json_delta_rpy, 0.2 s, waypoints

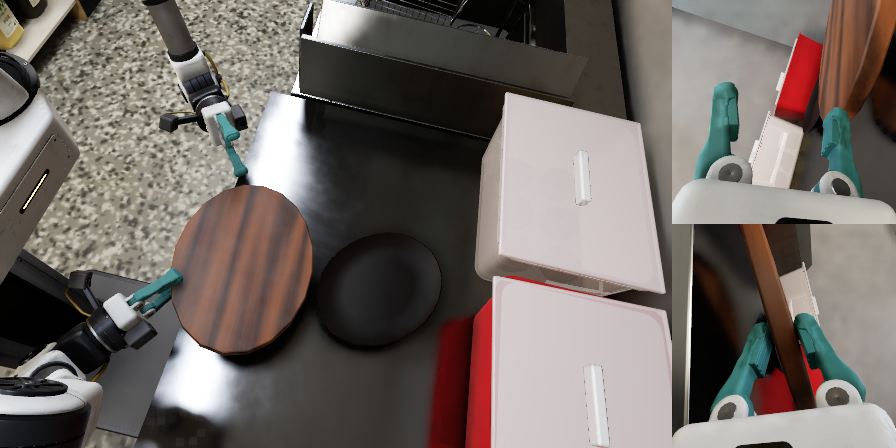R 295 62 888, 57 82 1, 0 -1 100, 18. L 318 292 920, 63 -76 15, 10 -12 -99, 72. Camera 519 -92 1514, -1 45 -89, 97 21 9

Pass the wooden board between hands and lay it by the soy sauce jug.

{"right": {"position": {"x": 29.2, "y": 15.6, "z": 19.8}, "rotation": {"roll": 3.9, "pitch": -2.9, "yaw": 0.4}, "grip": 0.02}, "left": {"position": {"x": 0.3, "y": 0.0, "z": -1.4}, "rotation": {"roll": 0.1, "pitch": 0.3, "yaw": -0.1}}}
